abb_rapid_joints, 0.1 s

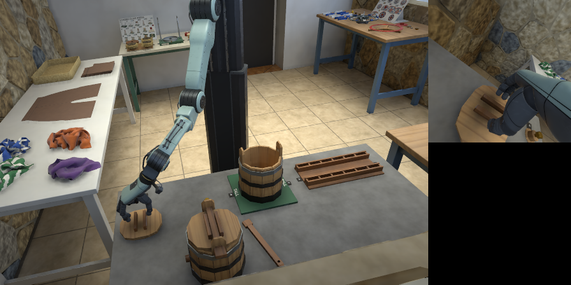R joints 3 29 53 -34 -65 67, 722 -129 61, 0 0 -100, 49 -87 0, 62, tips 20 16 149, 31 96 150, 8 97 150, -13 48 80. Torso joints 759. Base. Camera 1387 477 935, -78 -29 -56, -30 95 -8
MoveAbsJ [3.1,29.3,53.5,-34.4,-65.2,67.5], vmax, fine, tool0;
g_MoveTo 61.7;
Set_thumb [19.6,15.8,148.6];
Set_index [30.7,96.4,150.0];
Set_middle [8.4,96.8,149.9];
Set_ring [-13.4,48.3,79.5];
Set_torso [759.4];
Set_base [0.0,0.0,0.0];

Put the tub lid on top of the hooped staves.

MoveAbsJ [3.1,30.0,50.0,-35.2,-62.9,69.3], vmax, fine, tool0;
g_MoveTo 61.9;
Set_thumb [19.7,15.4,148.6];
Set_index [30.7,96.7,150.0];
Set_middle [8.6,96.6,149.9];
Set_ring [-13.4,48.3,79.6];
